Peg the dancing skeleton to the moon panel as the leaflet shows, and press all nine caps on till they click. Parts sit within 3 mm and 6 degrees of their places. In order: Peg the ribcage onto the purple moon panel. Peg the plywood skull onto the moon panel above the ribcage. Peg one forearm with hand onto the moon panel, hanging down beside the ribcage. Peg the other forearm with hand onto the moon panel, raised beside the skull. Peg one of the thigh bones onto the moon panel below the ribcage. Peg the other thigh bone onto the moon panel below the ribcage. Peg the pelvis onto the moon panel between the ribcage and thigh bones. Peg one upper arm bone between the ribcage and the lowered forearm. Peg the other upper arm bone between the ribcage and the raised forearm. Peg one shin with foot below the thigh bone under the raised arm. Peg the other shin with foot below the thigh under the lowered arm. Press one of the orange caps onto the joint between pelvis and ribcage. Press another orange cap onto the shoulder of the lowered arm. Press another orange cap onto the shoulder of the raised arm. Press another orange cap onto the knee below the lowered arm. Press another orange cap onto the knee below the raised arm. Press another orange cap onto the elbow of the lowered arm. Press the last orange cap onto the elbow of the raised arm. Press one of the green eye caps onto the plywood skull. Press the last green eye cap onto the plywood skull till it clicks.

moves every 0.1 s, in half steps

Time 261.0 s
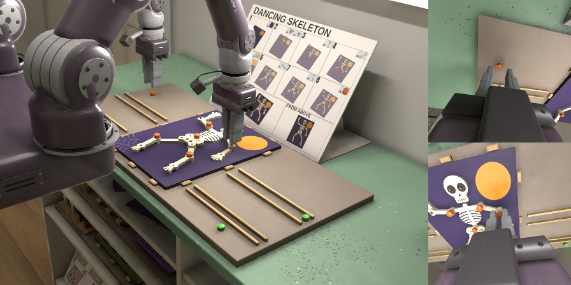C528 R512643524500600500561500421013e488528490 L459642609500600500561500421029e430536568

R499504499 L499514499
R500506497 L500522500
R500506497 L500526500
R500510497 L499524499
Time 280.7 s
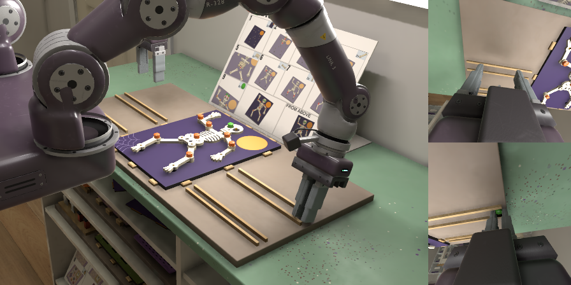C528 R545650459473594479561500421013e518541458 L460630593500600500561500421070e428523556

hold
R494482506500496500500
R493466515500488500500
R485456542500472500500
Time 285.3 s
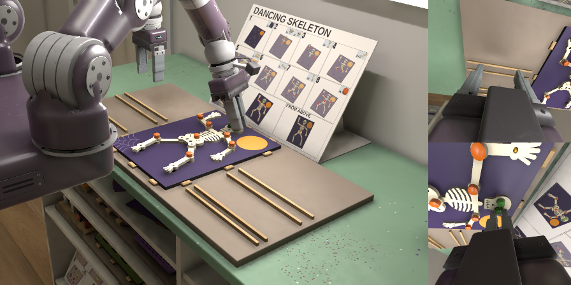C528 R517646546528595484550500587013e480547507 L460630593500600500561500421070e428523556

R499510496
R499500496500500500510
R499500496500500500507
hold
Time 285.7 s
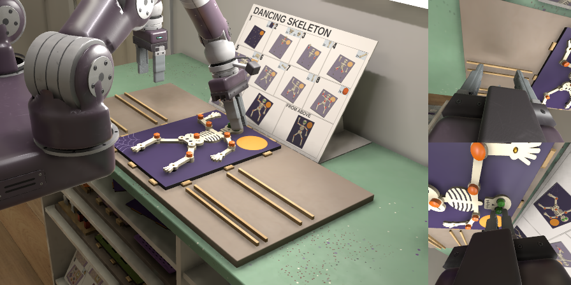C528 R517646546528595484550500587013e480546507 L460630593500600500561500421070e428523556

hold
hold
R500498497
R500496497
R500488497
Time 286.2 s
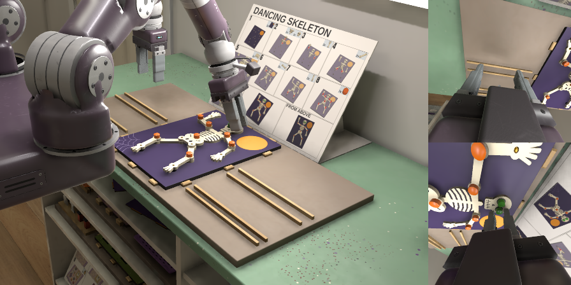C528 R517646546528595484550500587020e480546507 L460630593500600500561500421070e428523556

R501482496
R501484496
R500492497500500500480
hold
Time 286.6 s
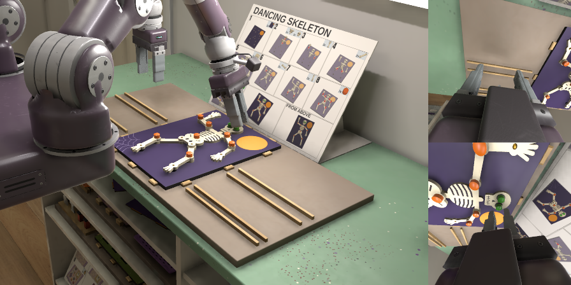C528 R518643546528595484550500587020e480544506 L460630593500600500561500421070e428523556

hold
R500498497
hold
R500504497
R500512497
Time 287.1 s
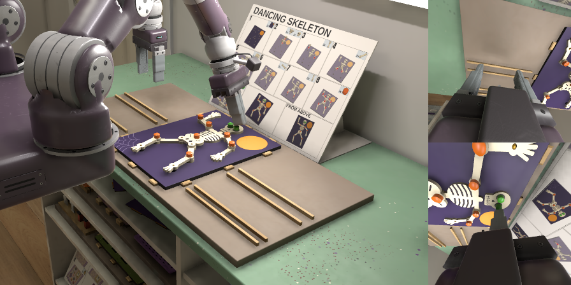C528 R518644546528595484550500587000e480545506 L460630593500600500561500421070e428523556

R500516497
R500520497
R500526497
R501532496
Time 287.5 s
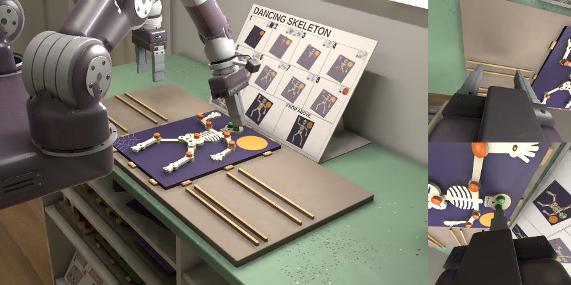C528 R518644546528595484550500587000e480546506 L460630592501600500561500421070e428523556

R501532496
hold
hold
R501512496500500503500
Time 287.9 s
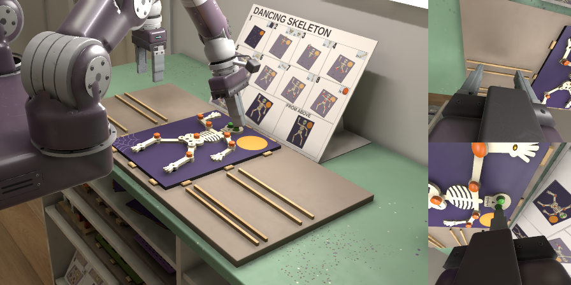C528 R518644546528595484550499587000e480546506 L460630592501600500561500421070e428523556

R504490487501500504500
R516462465504500510500
R526436435508500517540
R535436407514500526540
